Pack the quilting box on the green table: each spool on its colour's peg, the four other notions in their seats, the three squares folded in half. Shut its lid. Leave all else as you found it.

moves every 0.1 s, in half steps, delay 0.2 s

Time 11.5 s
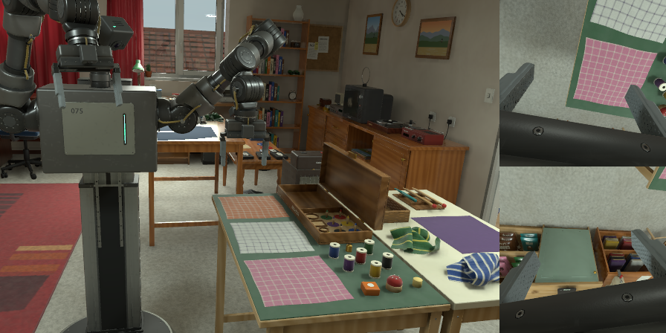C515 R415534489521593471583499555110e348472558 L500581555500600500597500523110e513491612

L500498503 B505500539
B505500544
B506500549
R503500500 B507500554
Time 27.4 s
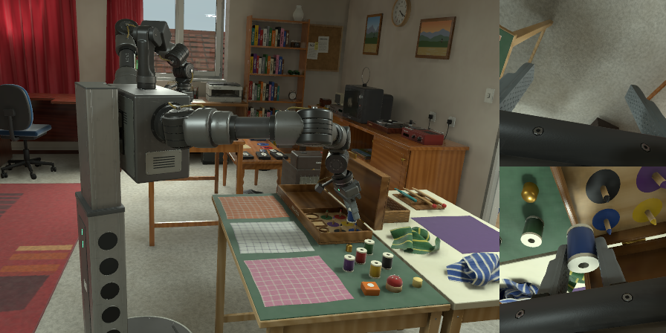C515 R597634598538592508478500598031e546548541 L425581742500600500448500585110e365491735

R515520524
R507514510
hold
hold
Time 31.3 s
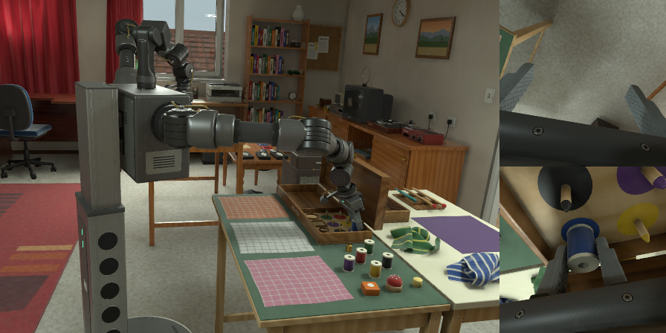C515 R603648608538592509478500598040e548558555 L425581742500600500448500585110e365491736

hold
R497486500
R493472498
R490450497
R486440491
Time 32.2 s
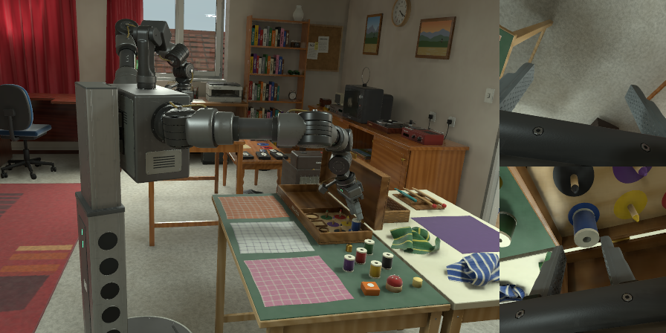C515 R600635602538592508478500598043e547550545 L425582742500600500448500585110e365491736

R483494399
R483500399
R485508402
R487514401
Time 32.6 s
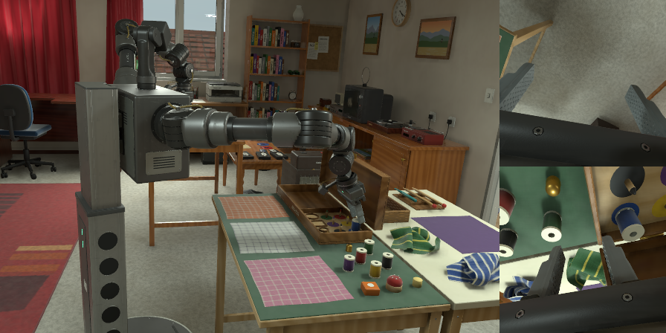C515 R596632584537592509478500598046e542548528 L425581742500600500448500585110e365491735

R489526404
R492538411
R499558434e478522459
R507570463
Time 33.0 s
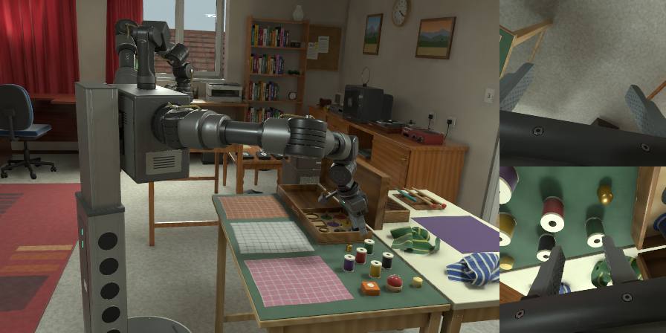C515 R594636568537592509478500598046e537551515 L425581742500600500448500585110e365491735

R511574485
R512564499
R508546501
R506530501
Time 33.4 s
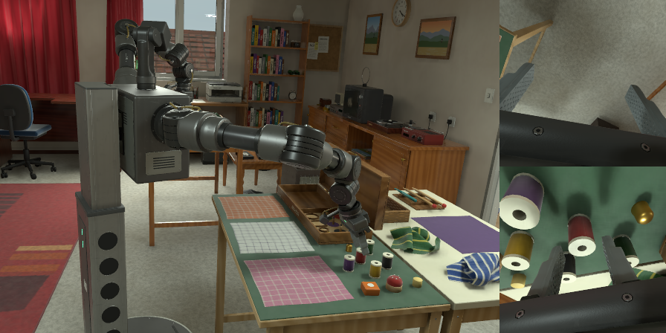C515 R596648561537592509478500598046e535556511 L425581742500600500448500585110e365491735

R503514500
hold
hold
R500500500500500500494
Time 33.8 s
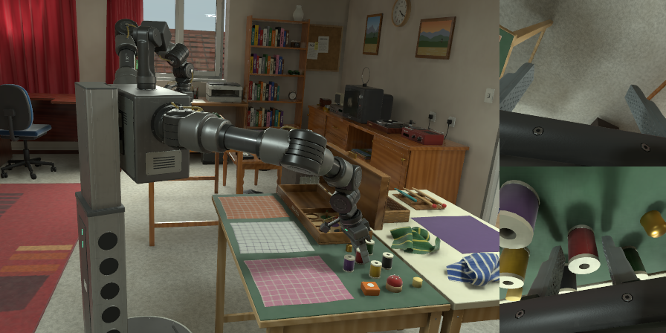C515 R597654561537592509478500598046e536559513 L425581742500600500448500585110e365491735

hold
hold
R500498500500500500494
hold
R500498500500500500494
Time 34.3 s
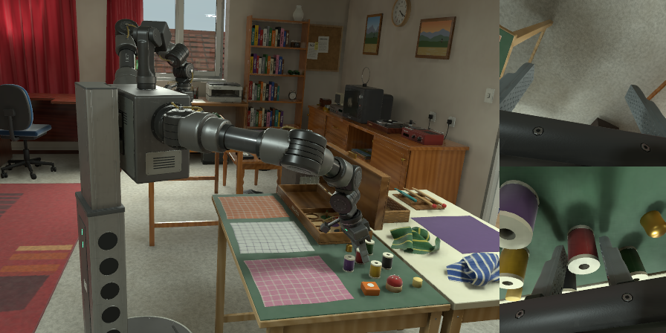C515 R597654561537592509478500598040e536559513 L425581742500600500448500585110e365491735

hold
R500500500500502500494
hold
hold
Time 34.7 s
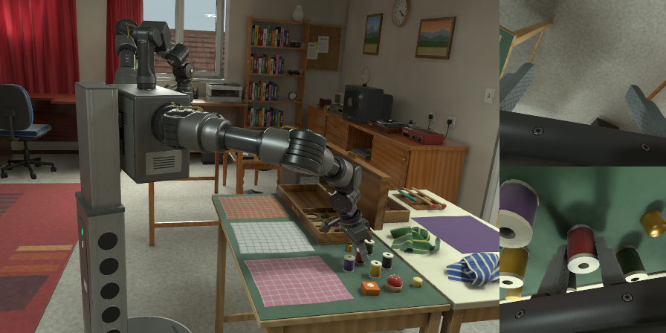C515 R597654561537592509478500598031e536559513 L425581742500600500448500585110e365491735

hold
R500486500
R500470500
R500446500
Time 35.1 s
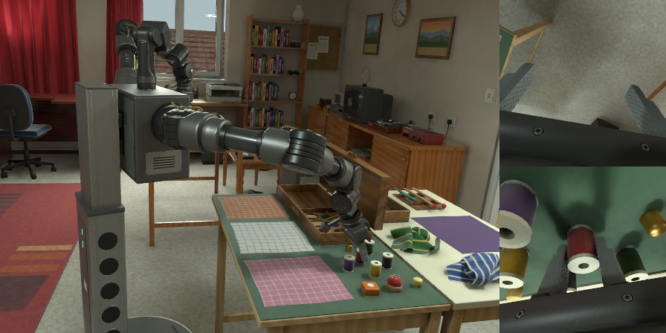C515 R597654561537592508479500598031e536559514 L425581742500600500448500585110e365491735

R498432504e493466490
R499422523e498460501
R500424547e509460523
R500438574 Le500500500
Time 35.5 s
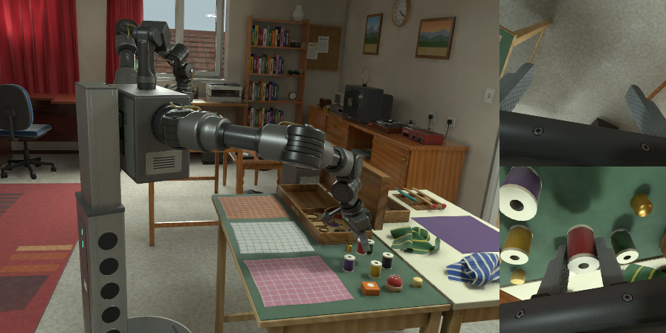C515 R597643561538592508479500598031e535555512 L425581742500600500448500585110e365491735

R500454592
R499468604
R499482607
R499488607
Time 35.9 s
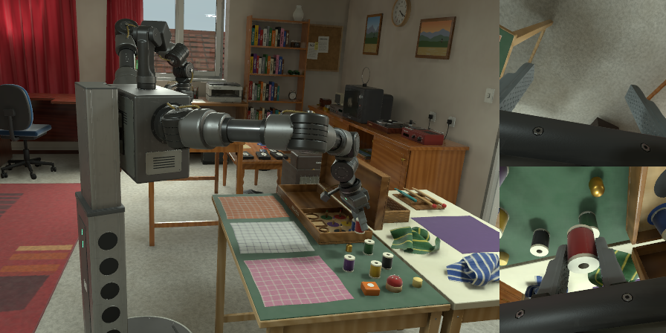C515 R597632575537592508479500598031e539548519 L425581742500600500448500585110e365491735

R499490607
R499494607
R499498607
R498502606
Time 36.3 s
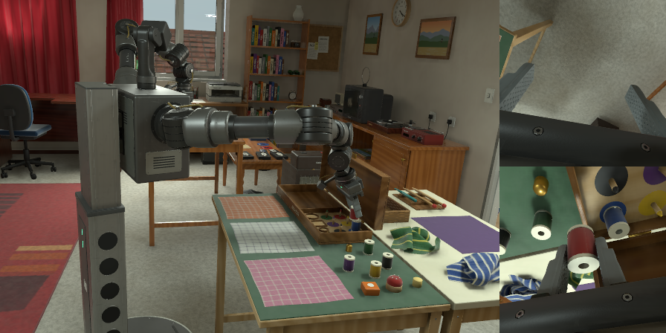C515 R597630596537592508479500598031e545547536 L425581742500600500448500585110e365491735

R497504608502498499500
R497508608e503502606
R499512607
R500514602
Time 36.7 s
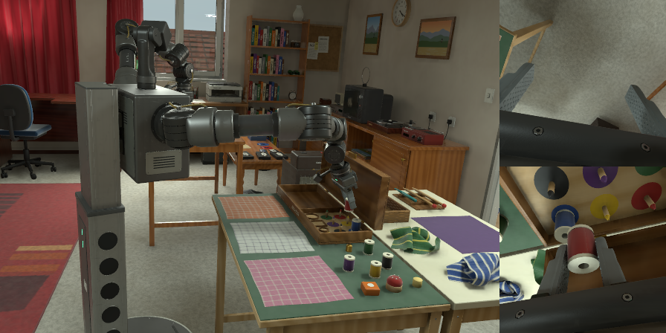C515 R596631618537592509478500598031e547548559 L425581742500600500448500585110e365491735

R498518593
R498524576
R498526556
R500528530
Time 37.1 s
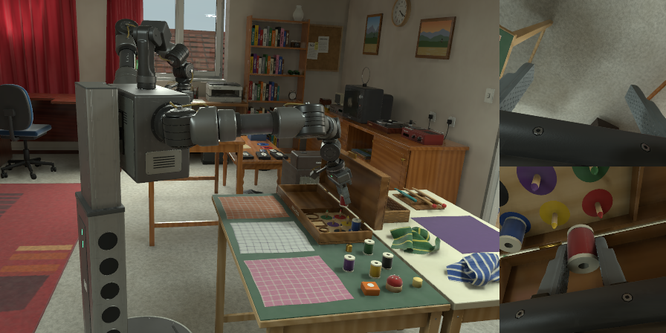C515 R596634637537592509478500598031e546551578 L425582742500600500448500585110e365491735

R501522512
R500514500
hold
hold
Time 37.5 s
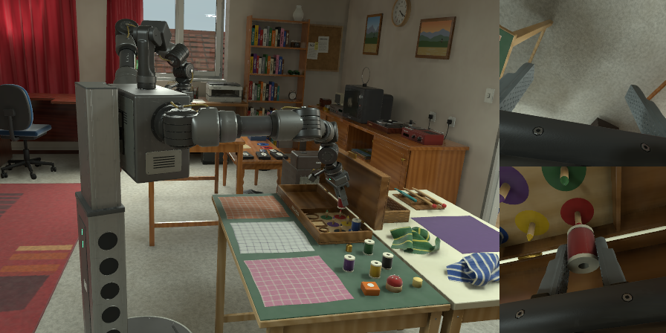C515 R596638641537592509478499598031e545554583 L425581742500600500448500585110e365491735

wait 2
R498504501
R498508501
R498512501
R500512500
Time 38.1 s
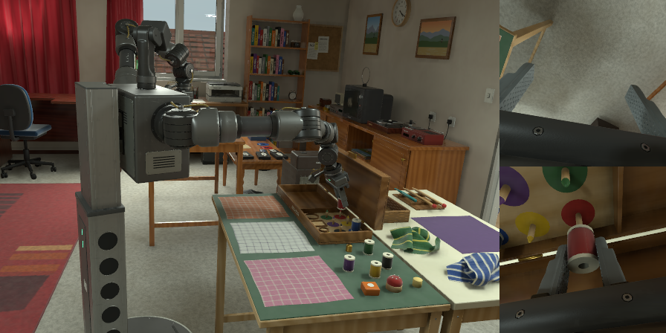C515 R596639640537592509478499598031e545555583 L425581742500600500448500585110e365491735

R500512500
R500512500
R500512500
R500514500
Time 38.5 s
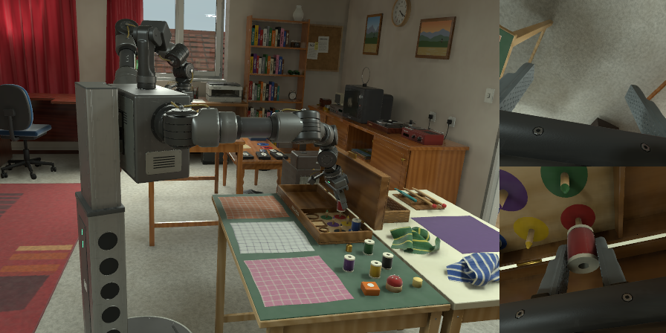C515 R596641640538592509478499598031e545556583 L425581742500600500448500585110e365491735

R500514500
R499512498
R499512498
R499512498
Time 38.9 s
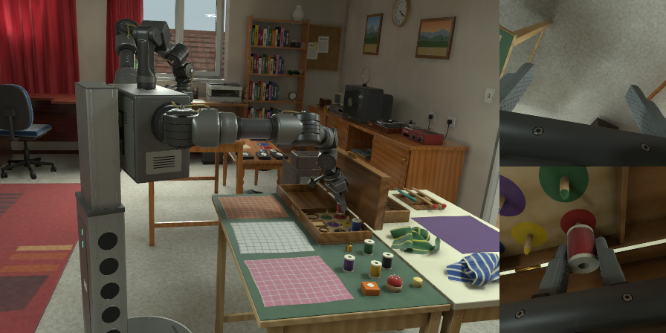C515 R596644641538592509478499598031e545558583 L425581742500600500448500585110e365491735

R500512500
R500512500
R500510500
R500508500
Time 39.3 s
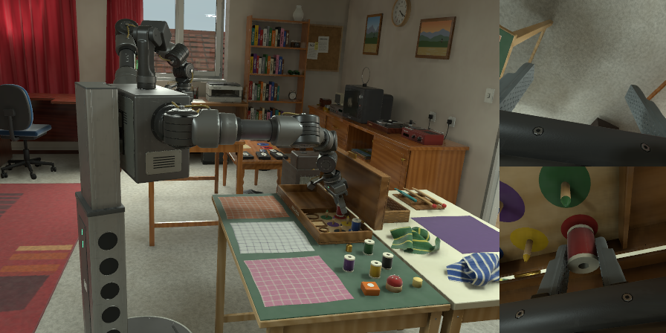C515 R596646640538592509478499598031e545559583 L425581742500600500448500585110e365491735

R500504500
hold
hold
R500500500500500500512
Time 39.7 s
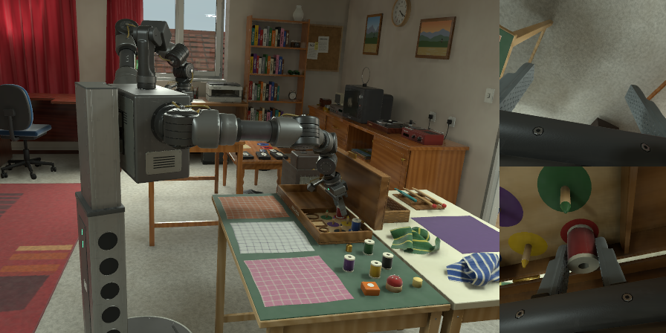C515 R596648640538592509478499598031e545560584 L425581742500600500448500585110e365491735

hold
hold
hold
hold
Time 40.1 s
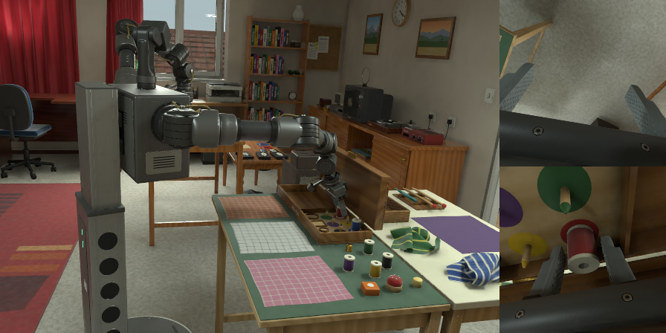C515 R596648640538592509478500598043e545560584 L425581742500600500448500585110e365491735

hold
R497486500
R493468498e504472495
R490446493
R487438482
R492444451
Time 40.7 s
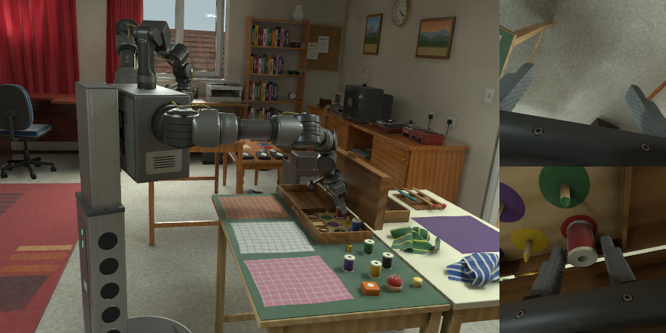C515 R595644640538592509478499598043e545559583 L426581742500600500448500585110e365491736

R497460418
R503476392
R505484388e508478395
R505490385
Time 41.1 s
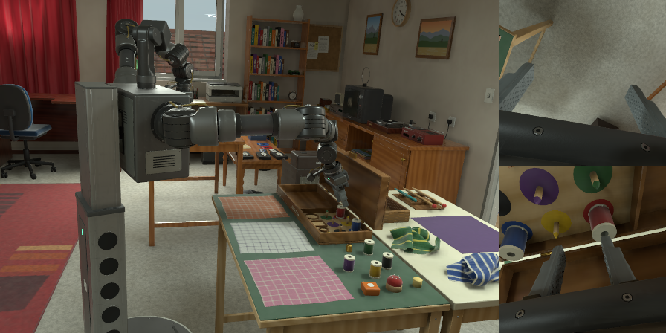C515 R594635630538592509478500598043e547551573 L425582742500600500448500585110e365491736

R503492389498500501503
R505494388
R506496389
R506500386500502500500
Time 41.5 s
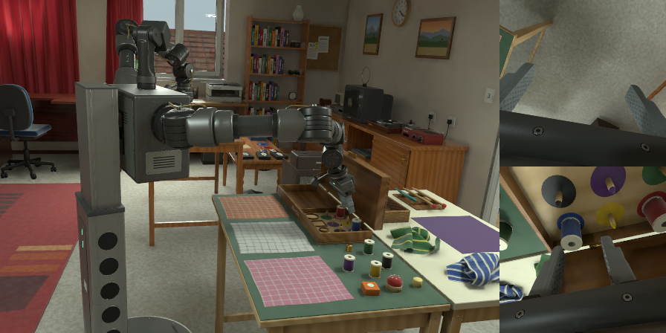C515 R594633608538592509478500598046e547548552 L425581742500600500448500585110e365491735

R506502386e477500403
R506502386e471502402
R508504388e467504408
R506508386e465508411
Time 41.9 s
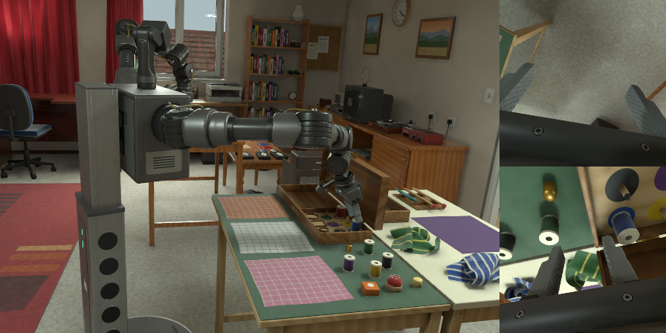C515 R596633587538592508479500598046e544549532 L425581742500600500448500585110e365491735

R508510388
R509512390
R510516389
R512520390
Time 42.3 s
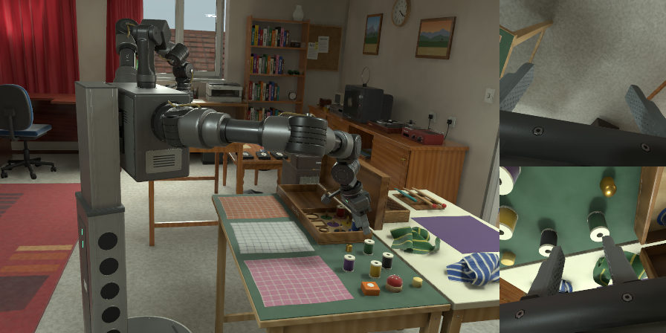C515 R597634563538592508479500598046e535550512 L425581742500600500448500586110e365491736

R512528395
R514546413
R515562439
R515568469
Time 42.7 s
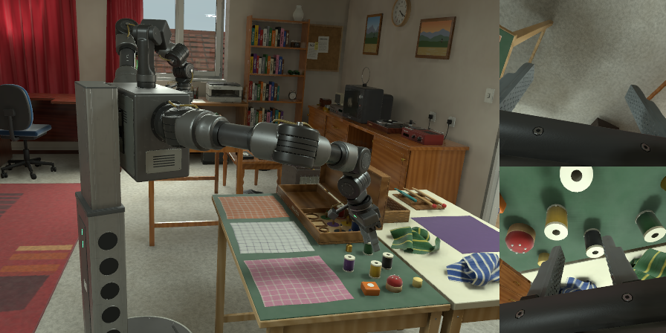C515 R599638545538592508479500598046e530553503 L425581742500600500448500585110e365491736

R513564491
R508550501e513512518
R505534504
R504516502
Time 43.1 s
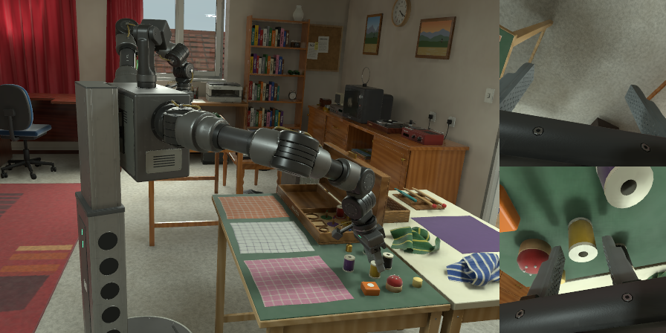C515 R602651540537592508479500598046e530558503 L425581742500600500448500585110e365491736

hold
R500500500
R500498500500500500494
hold
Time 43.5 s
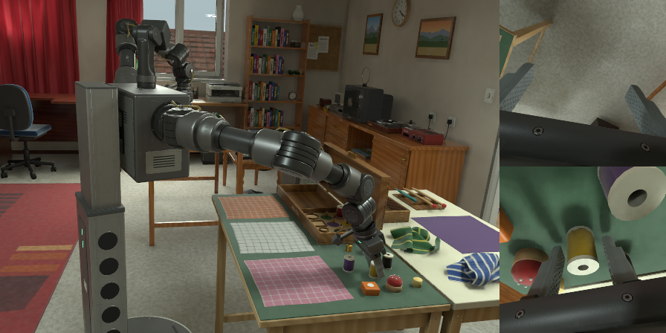C515 R602654540538592508479500598046e531559505 L425581742500600500448500585110e365491736

R500500500500500500494
R500500500500500500494
hold
R500500500500500500494
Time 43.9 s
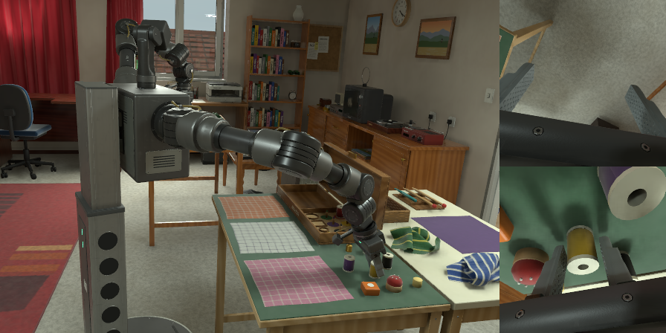C515 R602654540538592508479500598034e531559505 L425581742500600500448500585110e365491736

hold
R500498500500500500494
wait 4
R500486500
R500468500
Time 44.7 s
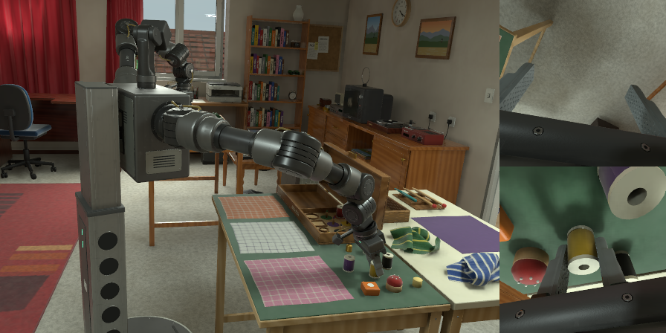C515 R602654540537592508479500598031e531559505 L425581742500600500448500585110e365491736

R500444500
R498428504
R497420527
R498420556
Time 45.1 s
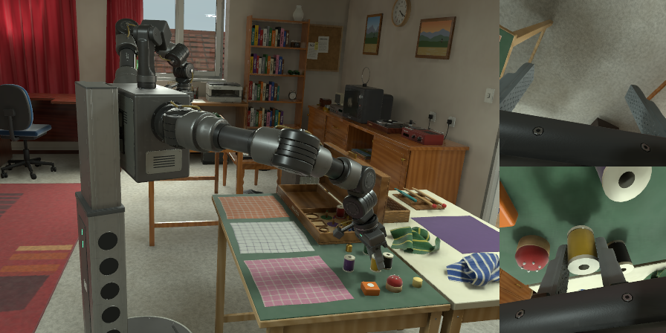C515 R602647540538592508479500598031e530557503 L425581742500600500448500585110e365491736

R498434586e527470540
R497454601e532468554
R495470612
R495478615
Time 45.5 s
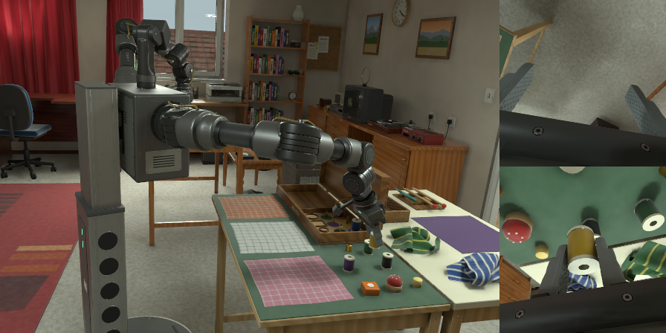C515 R602633551538592508479500598031e531552505 L425581742500600500448500585110e365491736

R496482617
R494490614
R495492615
R495496615e530490592
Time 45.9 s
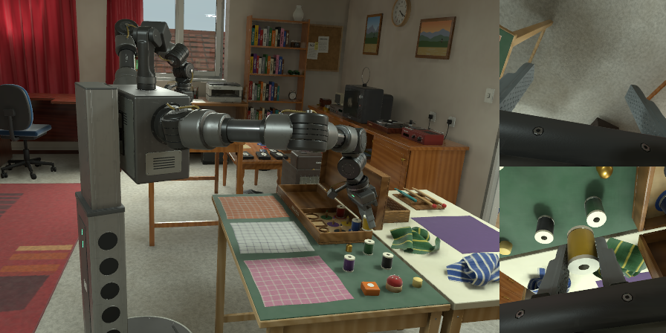C515 R601629573538592508479500598031e539548519 L425581742500600500448500585110e365491735

R496500617e526492597
R495502615e522498598
R495506615e517502601
R494510614e513506607
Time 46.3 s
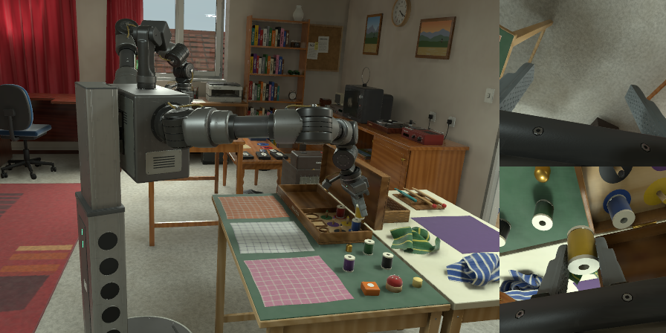C515 R600629594537592508479500598031e545546536 L425581742500600500448500585110e365491735

R494516608e507510601
R496522600e502518595
R497532574e500522574
R498538548
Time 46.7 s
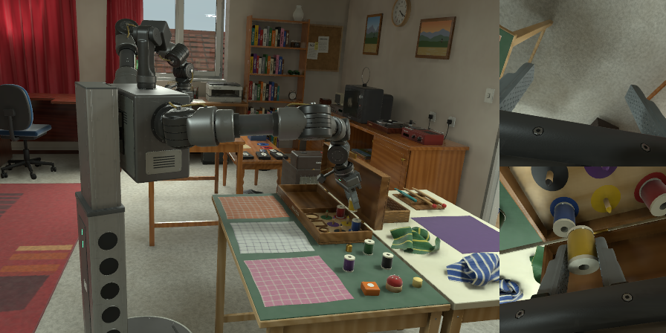C515 R599632618537592508479500598031e548548561 L425582742500600500448500585110e365491736

R498538521
R500526507
R500514500
hold
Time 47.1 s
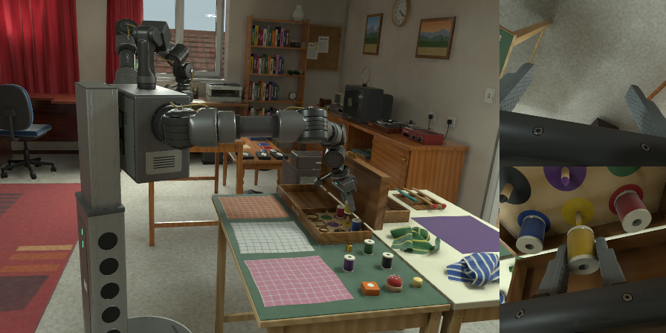C515 R599638624537592508479500598031e547553568 L425581742500600500448500585110e365491735

hold
hold
R500502500
R500508500
R499512498
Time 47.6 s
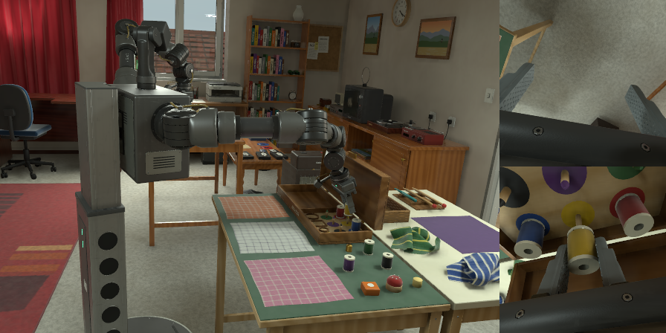C515 R599639624537592508479500598031e547553568 L425581742500600500448500585110e365491735

R499514498
R499512498
R500512500
R500512500
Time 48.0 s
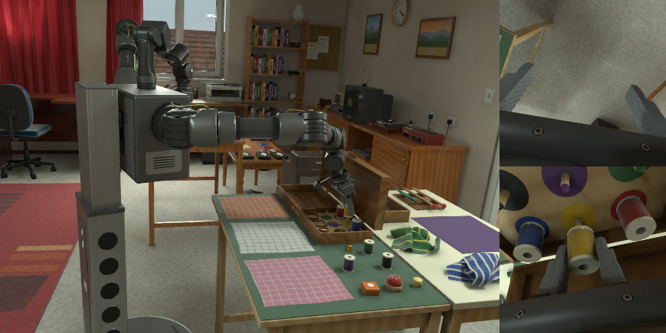C515 R599641624537592508479500598031e547554568 L425581742500600500448500585110e365491735

R500512500
R500512500
R500512500
R500512500
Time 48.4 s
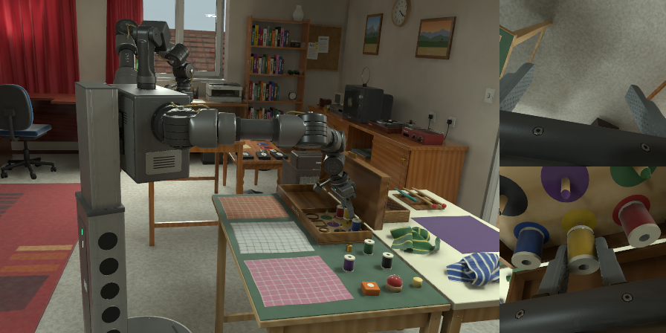C515 R599643624537592508479500598031e547556568 L425581742500600500448500585110e365491735

R500514500
R500514500
R500514500
R500510500
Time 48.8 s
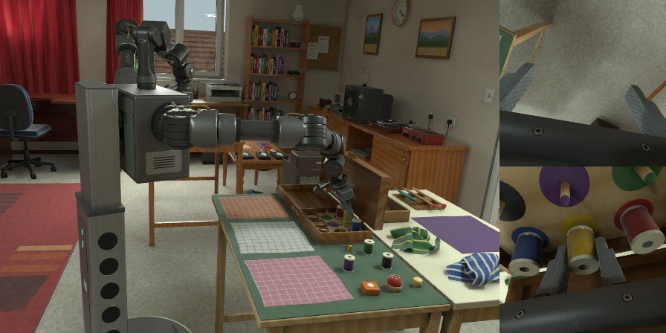C515 R599645624537592508479500598031e547557568 L425581742500600500448500585110e365491735

R499508498
R499506498
hold
hold
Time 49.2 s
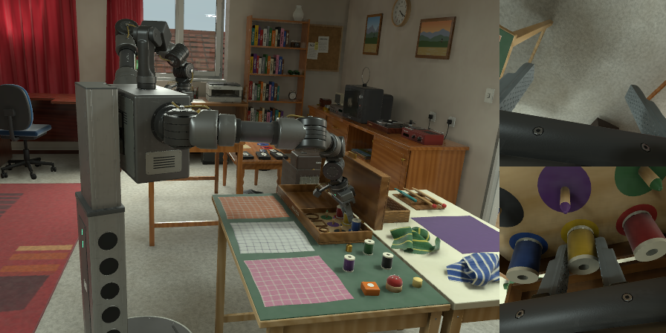C515 R599648624538592508479500598031e547559569 L425581742500600500448500585110e365491735

hold
R500500500500500500512
hold
hold
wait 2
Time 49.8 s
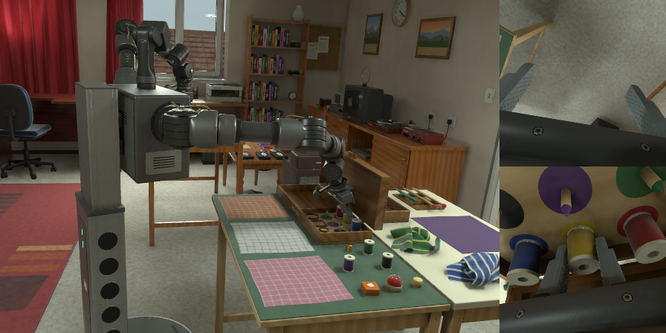C515 R599648624538592508479500598033e547559569 L425581742500600500448500585110e365491735

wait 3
R497486500
R494468499
R490444497e501460484 Le501500502
R485434489e501452477
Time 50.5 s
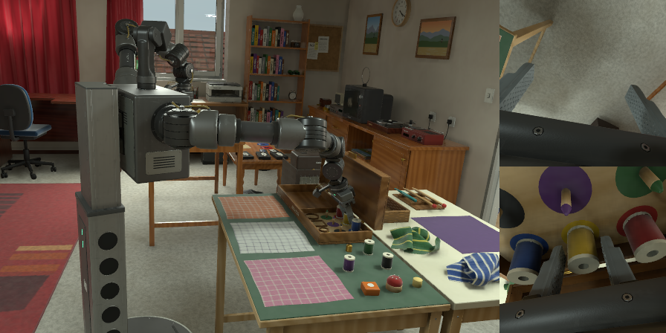C515 R599647624538592508479500598043e547559569 L425581742500600500448500585110e365491735

R478438459e500454443
R475450424e500464411
R476468399e497476394
R476480392500500500503e490484388
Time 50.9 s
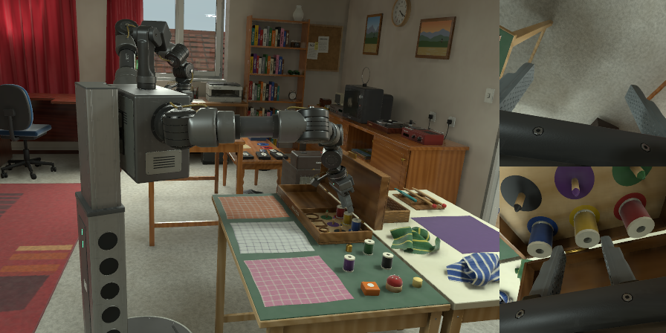C515 R595634617538592508479500598043e548550558 L425582742500600500448500585110e365491736

R476492389e485494387
R477494390e479496389
R477498390e473500391
R477502390e467504393
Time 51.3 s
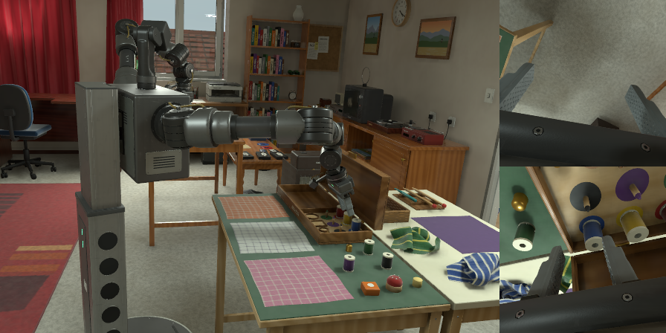C515 R591632599538592508479500598046e546548542 L425581742500600500448500585110e365491736

R478506388e460512391
R479510386e455512397
R479512386500500500503
R480518388
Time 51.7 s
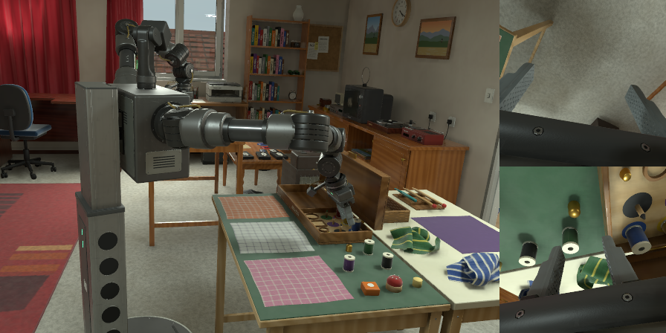C515 R586632576538592508479500598046e538549517 L425581742500600500448500585110e365491736

R483522391
R486532396
R493552416
R500568443
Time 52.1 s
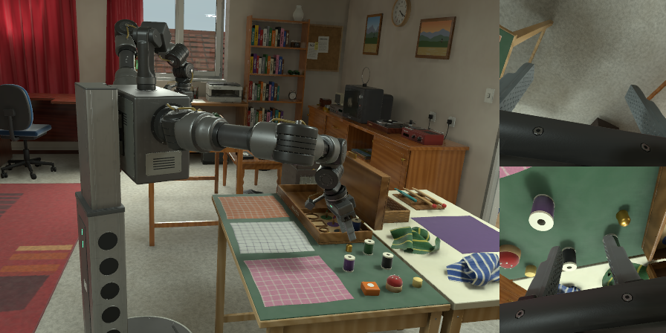C515 R583636558538592509479500598049e530552503 L425581742500600500448500585110e365492735

R507574473e502514499
R510566490e511510512
R510550500e513508515
R506534501
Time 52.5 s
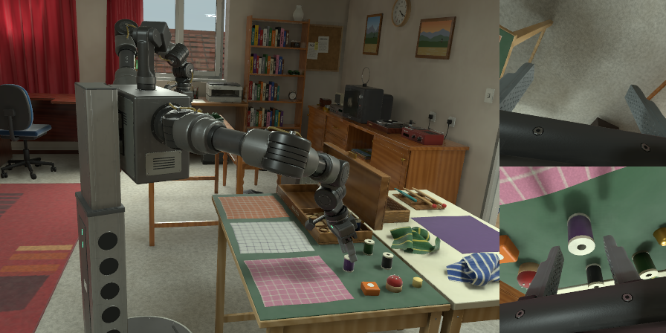C515 R583648547538592508479500598049e524557496 L425581742500600500448500585110e365492735

R502516503
hold
hold
R500498500500500500494
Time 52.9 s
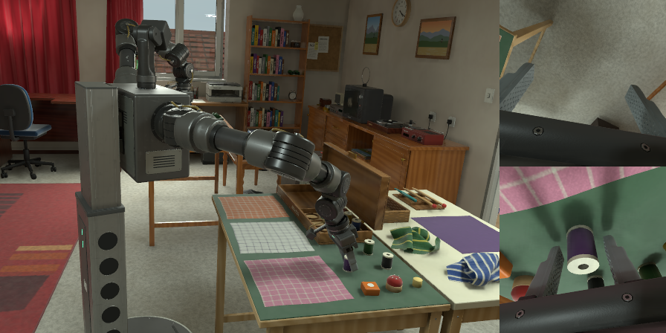C515 R584654548538592508479500598049e526559498 L425581742500600500448500585110e365491736

hold
hold
R500500500500500500494
R500500500500500500494
R500500500500500500494
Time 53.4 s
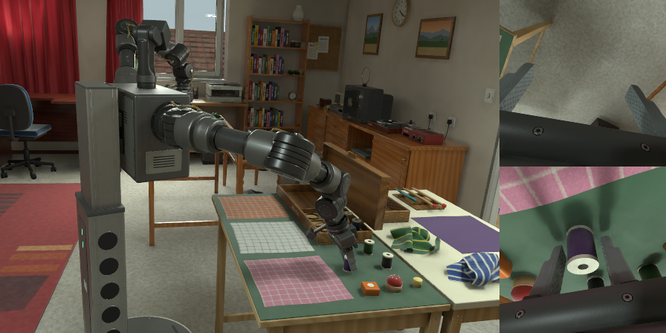C515 R584654548538592508479500598043e526559498 L425581742500600500448500585110e365491736

R500500500500500500494
R499500498500500500494
R499500498500500500494
hold
